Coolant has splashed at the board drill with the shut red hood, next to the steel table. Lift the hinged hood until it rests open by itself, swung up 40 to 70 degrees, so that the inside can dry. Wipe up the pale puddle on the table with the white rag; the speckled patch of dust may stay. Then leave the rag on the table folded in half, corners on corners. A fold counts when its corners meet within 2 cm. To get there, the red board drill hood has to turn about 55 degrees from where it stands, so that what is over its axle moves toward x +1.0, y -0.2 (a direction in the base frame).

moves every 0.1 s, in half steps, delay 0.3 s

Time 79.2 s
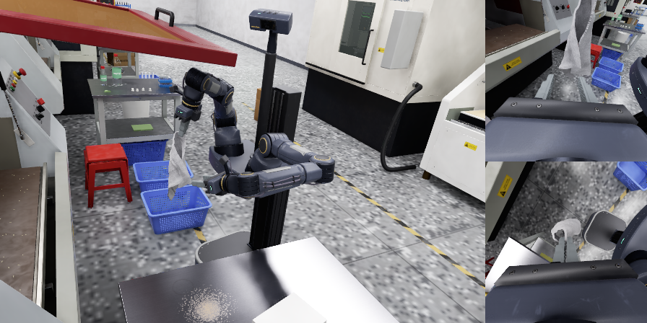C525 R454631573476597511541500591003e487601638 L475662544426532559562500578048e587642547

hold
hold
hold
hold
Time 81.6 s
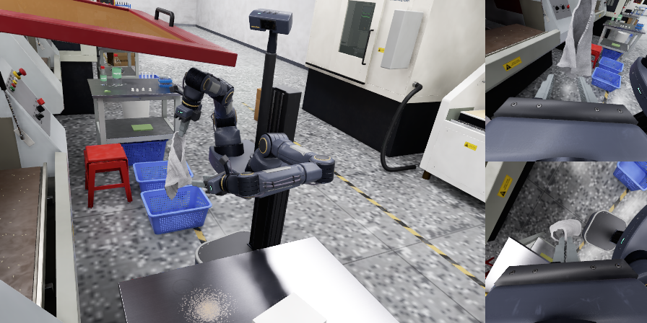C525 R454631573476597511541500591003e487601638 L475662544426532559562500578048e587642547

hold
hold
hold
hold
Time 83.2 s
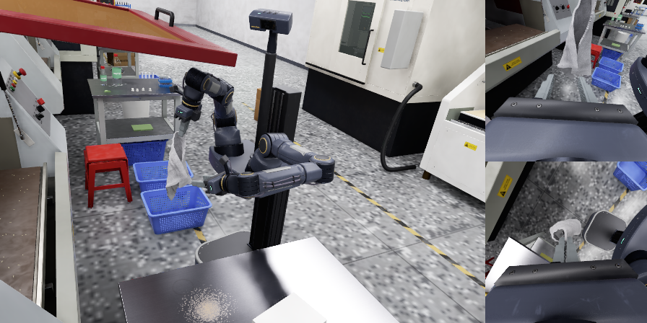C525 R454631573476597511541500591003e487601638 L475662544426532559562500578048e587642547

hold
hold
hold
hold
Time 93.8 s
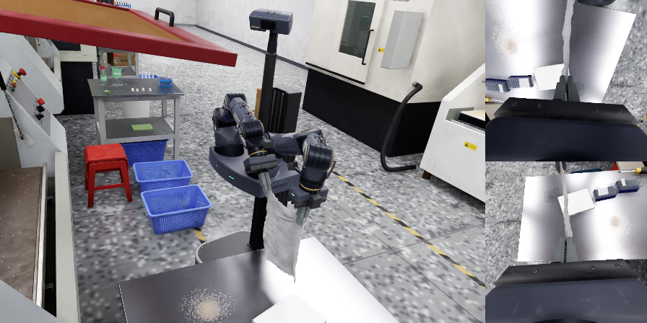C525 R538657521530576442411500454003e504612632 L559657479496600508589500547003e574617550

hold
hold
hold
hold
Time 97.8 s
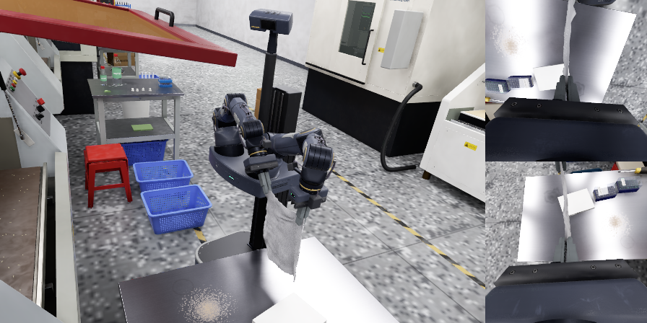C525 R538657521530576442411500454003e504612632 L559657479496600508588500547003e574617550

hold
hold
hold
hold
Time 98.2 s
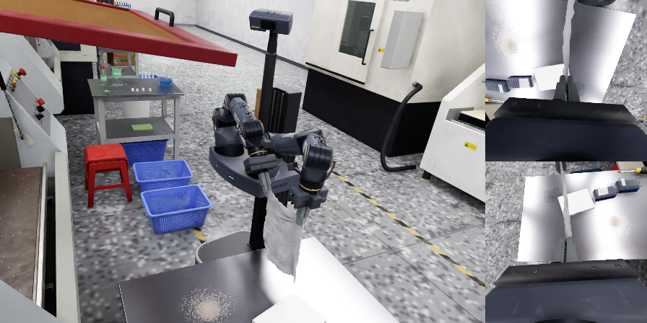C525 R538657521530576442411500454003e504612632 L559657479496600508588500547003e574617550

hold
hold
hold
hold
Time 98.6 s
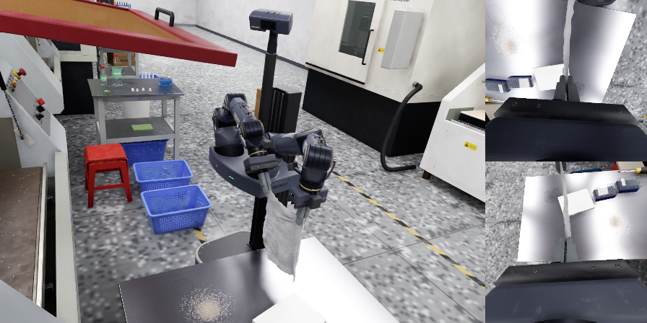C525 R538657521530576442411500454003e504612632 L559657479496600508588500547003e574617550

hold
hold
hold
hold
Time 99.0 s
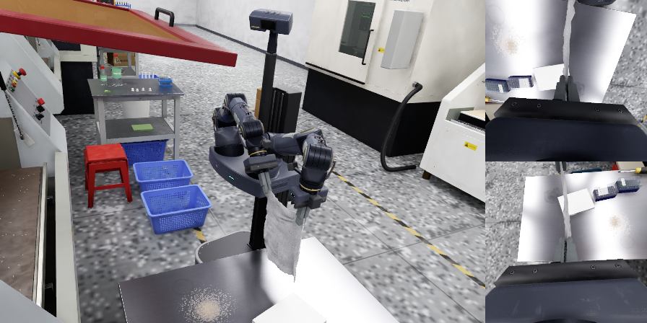C525 R538657521530576442411500454003e504612632 L559657479496600508588500547003e574617550

hold
hold
hold
hold
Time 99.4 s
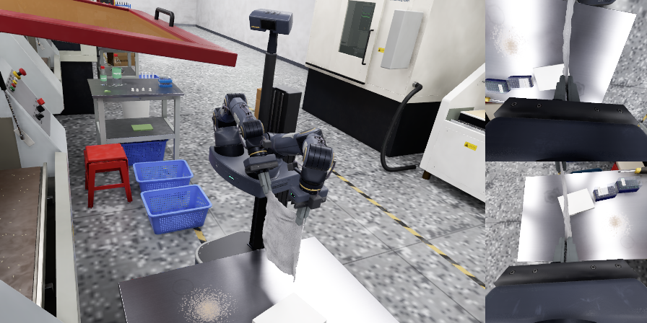C525 R538657521530576442411500454003e504612632 L559657479496600508588500547003e574617550

hold
hold
hold
R506506504 L507518506e517514499
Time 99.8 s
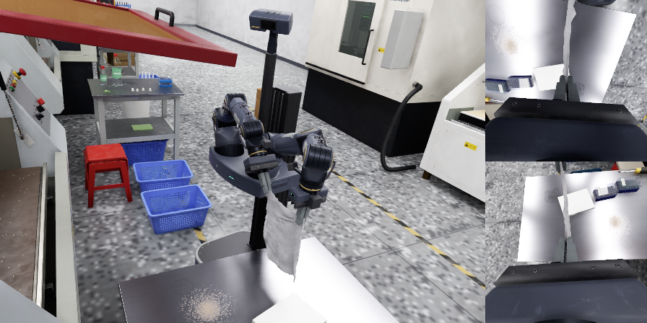C525 R538657521530576442411500454003e504612632 L559657479496600508588500547003e574617550

R515516504 L516538506
R523524507 L523546507
R527526512499498498500 L527544512501500497500
R537534519500498496500 L538546520502502495500
R547542527502500495500 L549548526502502495500
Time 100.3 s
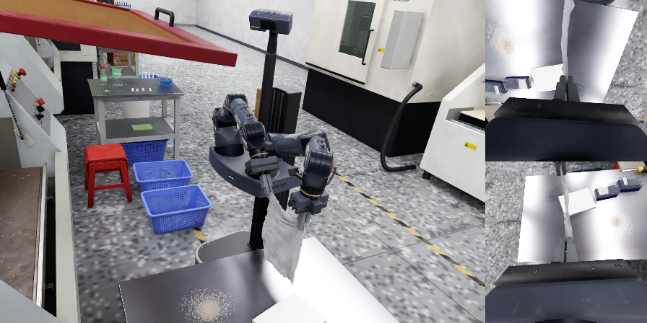C525 R541661521530576442411500454003e505613632 L562664480496600508589500547003e579620551

R557544534504500494500 L558544531502500495500
R563544538503498492500e532498508 L562544536503500492500
R565548539503498492500e536504506 L565546539503500492500
R565550537e535508504 L565548539504500494500
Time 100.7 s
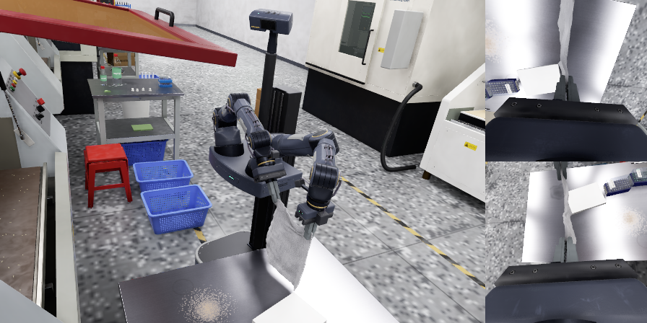C525 R552671527534575444412505454003e509611633 L574676485500599510588495546003e589620555

R562552536503500497500 L562552536
R559556533 L559556533501502497500e543520523
R551560530502498495500 L552558529502502495500
R544564526503498492500 L544562526504500494500
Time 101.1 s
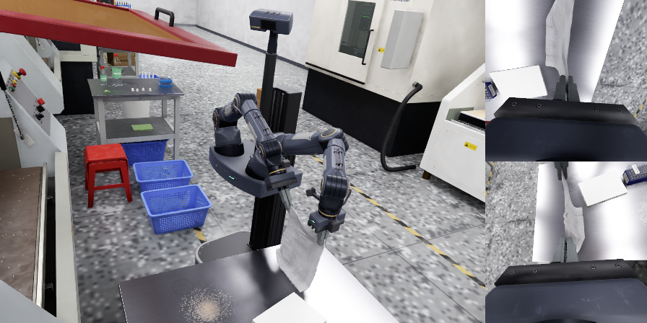C525 R565681533536575445412509454003e516612635 L586686492503599512588491546003e599620562

R536566521504500489500 L536566521505500491500
R530564519504500489500 L530566519506500489500
R516540512504500494500 L518540512
R505512506
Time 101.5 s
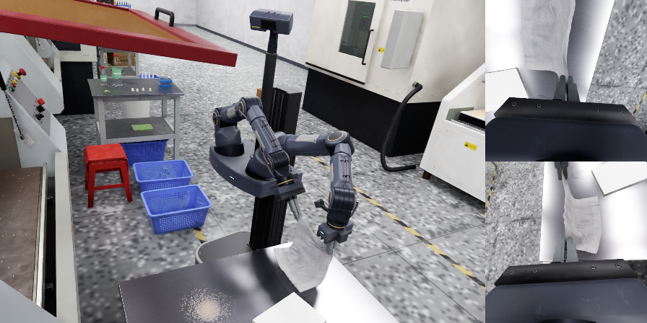C525 R575695538540575447412514454003e520617634 L596700497507599514588487546003e605625564

hold
L499496503501500497500
hold
L501498502
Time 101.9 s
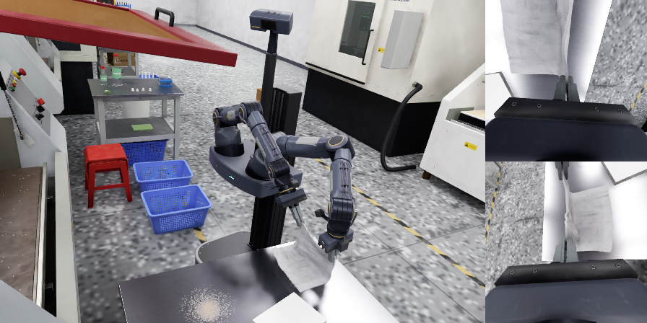C525 R577700539542574448413517454003e521620633 L598706498511598516587483546003e605627564

hold
hold
hold
hold
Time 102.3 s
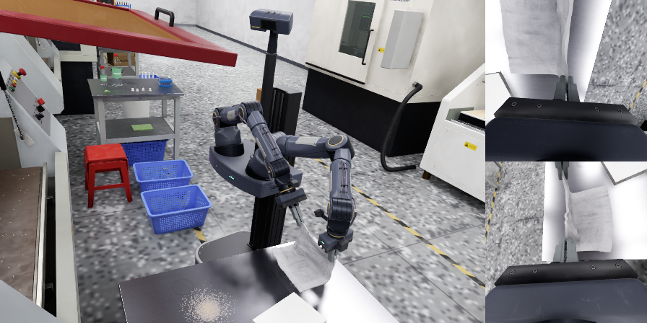C525 R577700539542574448413517454003e521620633 L598706498511598516587482546003e605627563

hold
hold
hold
R479512487505506487500 L477506488505506487500
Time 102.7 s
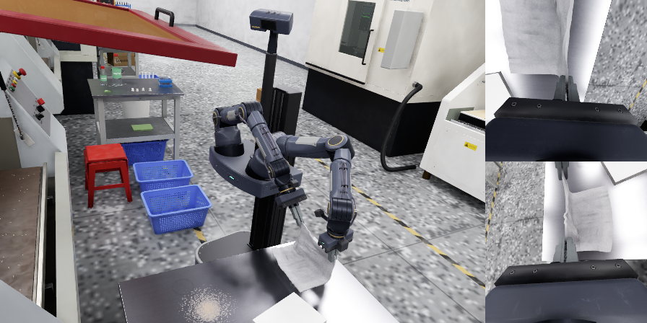C525 R577700539542574448413517454003e521620633 L598706498511598516587482546003e605627563

R459526472510512474500 L456514474511512475500
R447532465512512468500 L443518464513514470500
R450530467513512470500 L449520468513514470500e422548438
R452536475512508473500 L452526475511510471500
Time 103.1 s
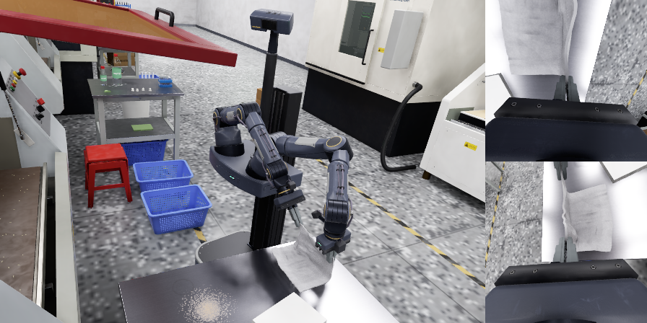C525 R572703536546573449413526459003e514624629 L594707495520596519587473541003e598629557

R454542481511504475500 L456532480510506474500
R455542483508502479500 L460534485508502479500
R459544487507502482500 L465536489505500482500
R470542491504502485500 L475534494505500487500
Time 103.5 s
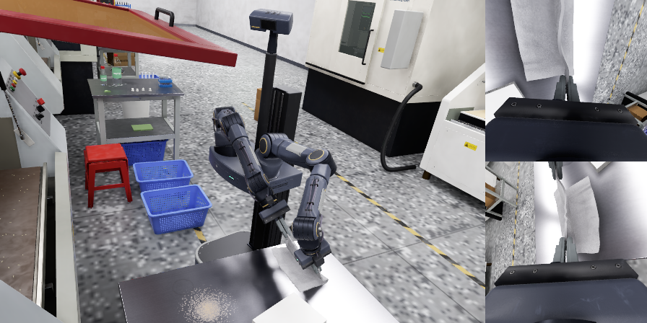C525 R562711530557567452418547468003e500637622 L583714489541587526582452532003e581639545

R479538496502500490500 L483530497503502492500
R491520500 L492516501500502496500
R499504503
hold
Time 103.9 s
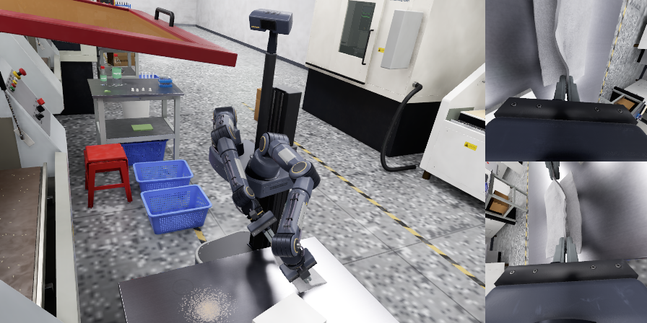C525 R554721527564562454424557470003e493650621 L577722486550582529577443529003e570649541

L501498502
hold
hold
hold
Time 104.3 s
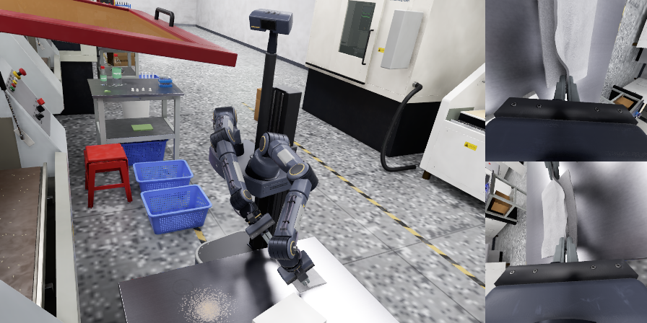C525 R554722527564562454424557470003e493651621 L576722486550582528577443529003e569649541

hold
hold
R502498504 L502496504
hold
hold
hold
R500498504500500500516 L501498502500500500515
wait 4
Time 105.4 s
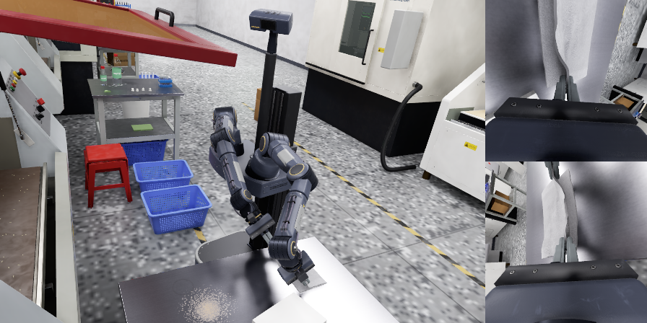C525 R554722527564562454423557470003e493651621 L576722486550582528577443529003e569649541

hold
hold
hold
hold
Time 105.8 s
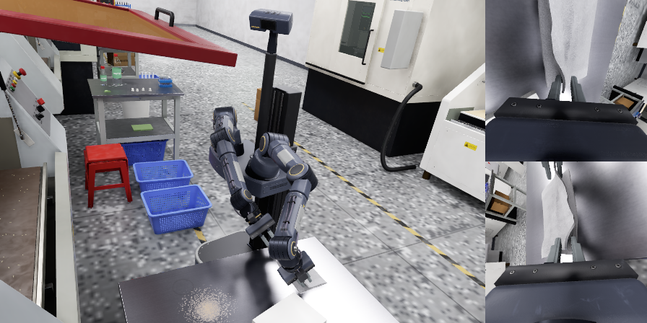C525 R554722527564562454424557470019e493651621 L576722486550582529577443529018e569649541

hold
R489488514 L493484499
R476476526500500500503 L486470493500500500503
R472468530502500504500 L484462489499498503500
R477470532501498508508 L491464491496498506509
R481466535503494516500 L499462492492498512500
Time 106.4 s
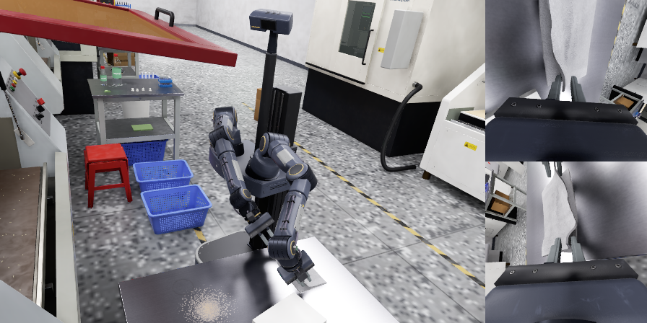C525 R552719529564562454423557471019e488646621 L575719485550582529577443529018e567649540

R481460537504492524516 L504458494488498516512
R485454540504490529500 L506456493486498522500e549466517
R483454540506490532508 L508454494485496524508e553468520
R483454540506490532500 L510454493485496524500
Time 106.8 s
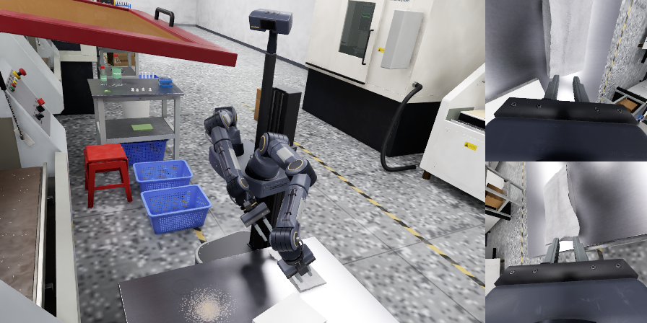C525 R546711537556571458417547468035e487631624 L574710482541588524581453534034e570643542

R484452538506490532508 L508454494484498523508
R484452538506490532500 L508454494485498524500
R484454538508490532500 L508456494485496524500
R489474525504494520500 L505472498
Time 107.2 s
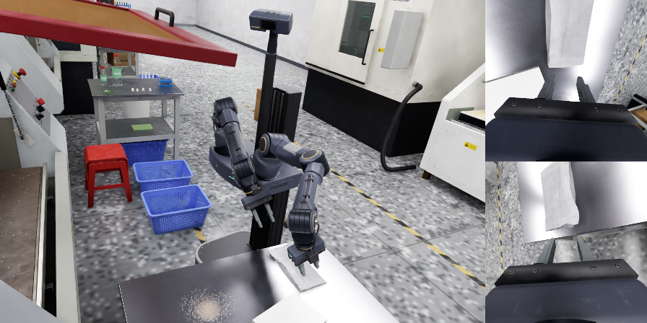C525 R543702544542583464412530464051e496615630 L576702480526595515587470539050e581634547

R497490508 L501490502497500503500
hold
hold
hold
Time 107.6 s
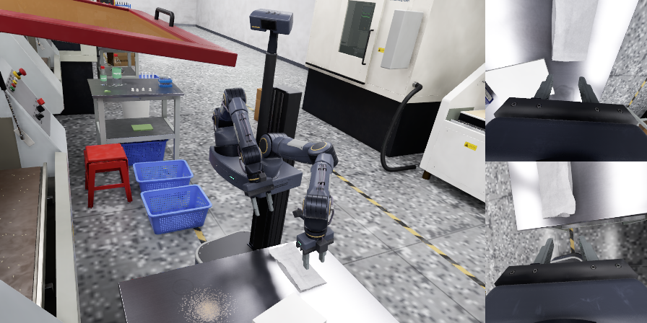C525 R541696549531590468410517461051e502608635 L577696479515598508589482542050e586630550

hold
R520520487487508499497
R542544471475518498500
R548552465471522498500
R544546467471520498500
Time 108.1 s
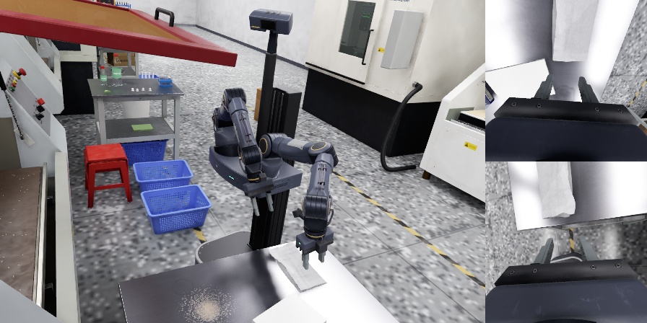C525 R544699547530587462408515463051e504608634 L577696479516598508589482542050e587630550

R527528482482514499500
R507508497493506499500e504512494
Re477506488
Re476504491
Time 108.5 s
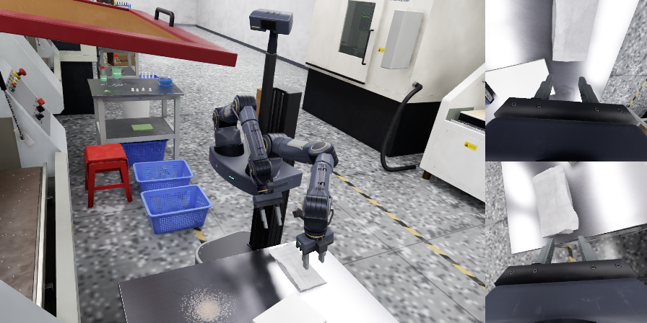C525 R551708541525580446405511472048e516615634 L577696479515598508589482542050e587630550

Re480508489
Re481508491
R504502498498502501497e490512491
R519520485487508499500e539526498
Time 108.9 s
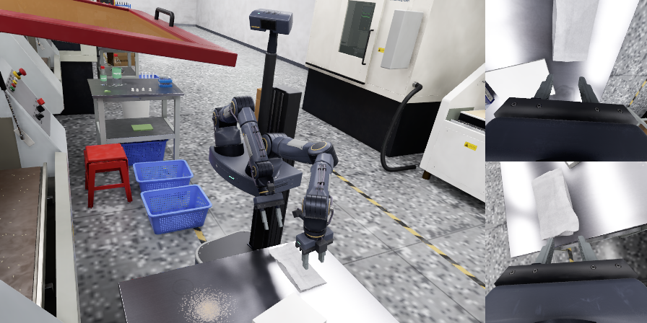C525 R551708541525579445404511473048e511615632 L577696479516598508589482542050e587630550

R532536475478516499500e586542506
R528524483482512499500e566534506
R514506496e520516500
Re490506493 L499496503
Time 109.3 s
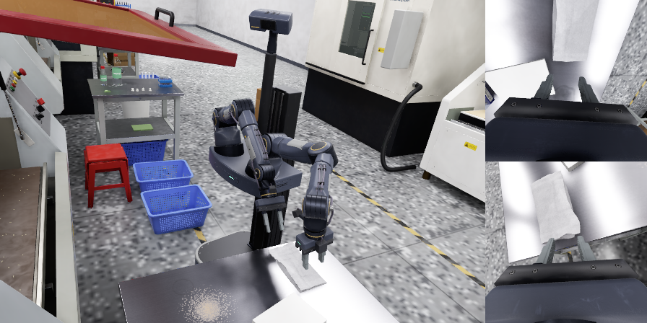C525 R555712537522575437403510478045e518620632 L577696479516598508589482542050e587630550

Re483504490
Re480506489
Re478508490
Re473510488
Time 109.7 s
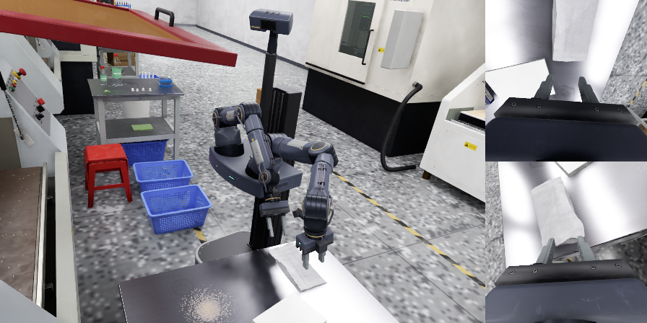C525 R556713536521572434403509479045e518621631 L577696479516598508589482542050e587630550

R499498503e470510487
Re465512485
Re460516485
Re458520484
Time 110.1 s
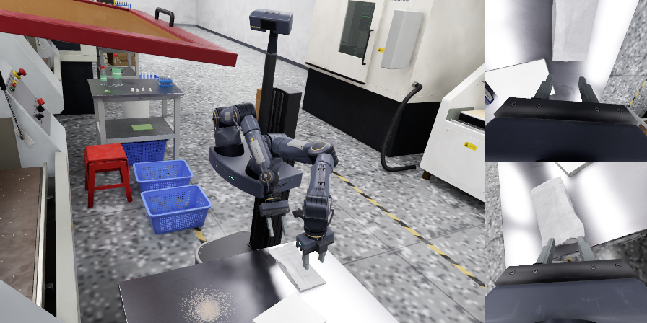C525 R556713536521572434403509479045e513622629 L577696479516598508589482542050e587630550

R503502501498502501500e465526485
R518518487487510499500e513540490
R533536476478516499500e563552498
R530526484482510499500e560538502
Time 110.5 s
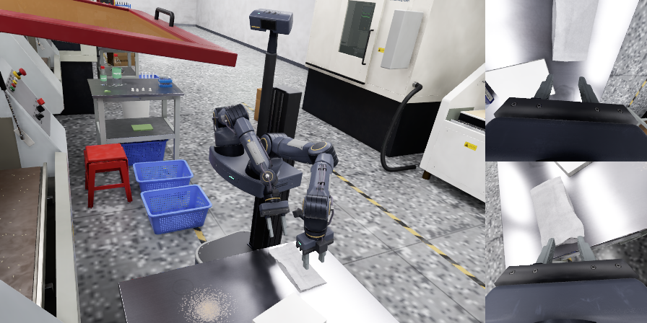C525 R556713536520572434402509480045e505626626 L577696479516598508589482542050e587630550

R511506495
hold
hold
R500510504500500496500
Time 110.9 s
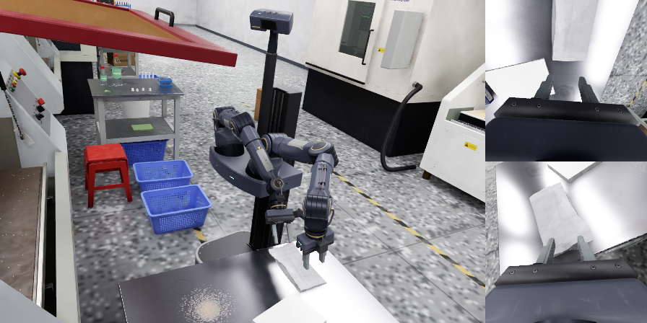C525 R561719532515564425401508487045e514633626 L577696479516598508589482542050e587630550

R499520503
R498524501500500496500
R498520501500500496500
R499516503
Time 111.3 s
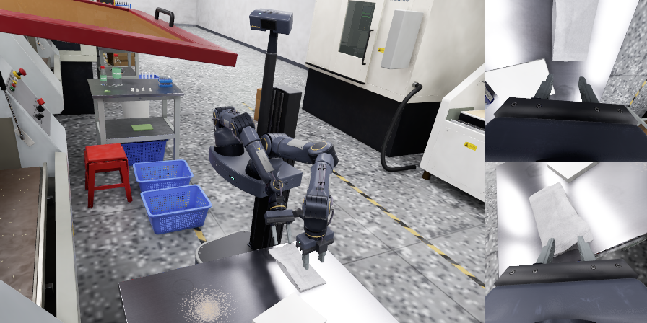C525 R561722532517564425401510487045e514635625 L577696479516598508589482542050e587630550

R501510502
R502508504
R500504504
hold
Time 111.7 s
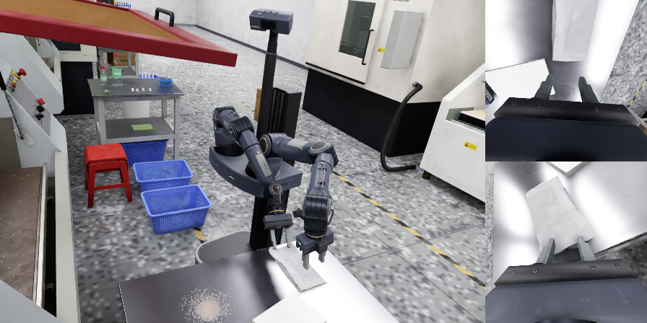C525 R561725532518564425402512487045e513638625 L577696479516598508589482542050e587630550

hold
R500504504500500500504
R500506504500500500508
hold
hold
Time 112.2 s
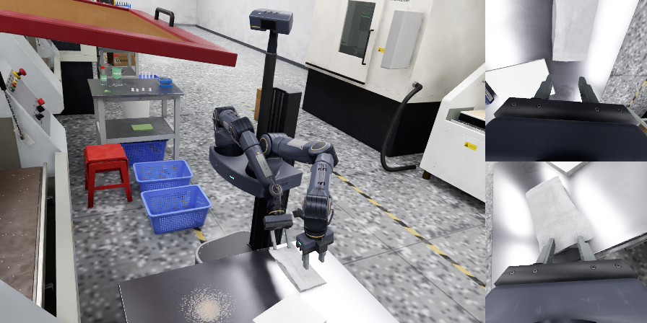C525 R561725532518563425402511487045e514638625 L577696479516598508589482542050e587630550

hold
R498506505502500499504
hold
R498506505502500499505
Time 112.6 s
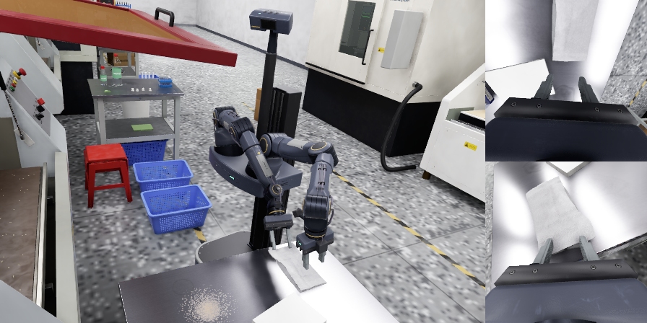C525 R561725532518563425402511487052e514638625 L577696479516598508589482542050e587630550

hold
R498508505502500499504
hold
hold
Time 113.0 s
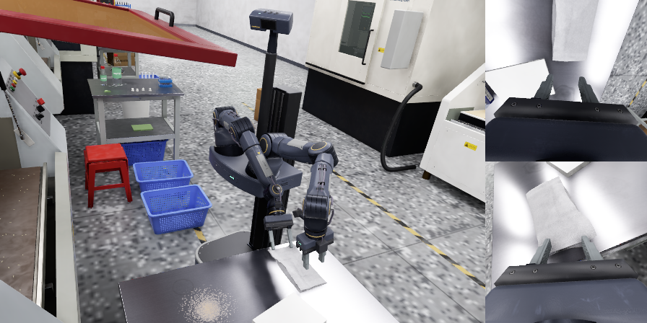C525 R561725532518563425402511486061e514638625 L577696479516598508589482542050e587630550

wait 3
R495490509
R493472514
R490452517
R490442522
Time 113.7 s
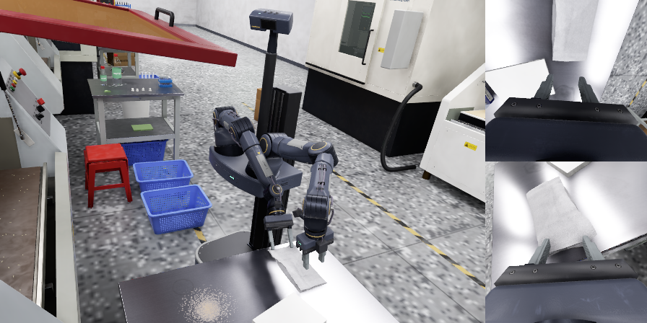C525 R561724532518563425402511486065e513637625 L577696479516598508589482542050e587630550

R494458516
hold
R500500504
hold
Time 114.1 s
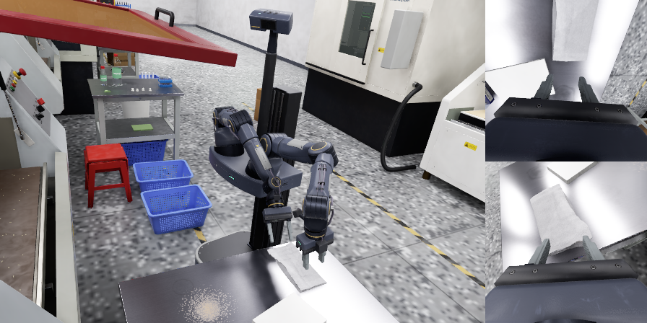C525 R559714535518564425402512486065e510627627 L577696479516598508589482542050e587630550

hold
R487480530508496508493
R472462556516492517485
R465454568520490520500
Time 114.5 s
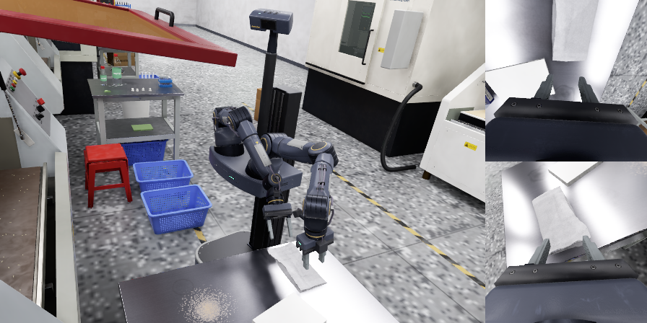C525 R559714535518564425402512486065e510627627 L577696479516598508589482542050e587630550

R468462567519490518500
R481476541512494512500
R495492518
hold
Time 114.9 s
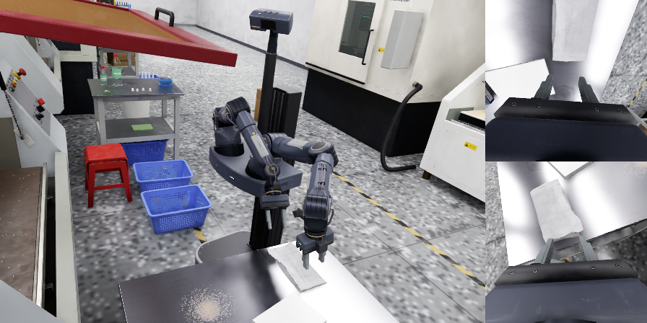C525 R553707546514574434402503482050e503613632 L577696479516598508589482542050e587630550

hold
hold
hold
hold
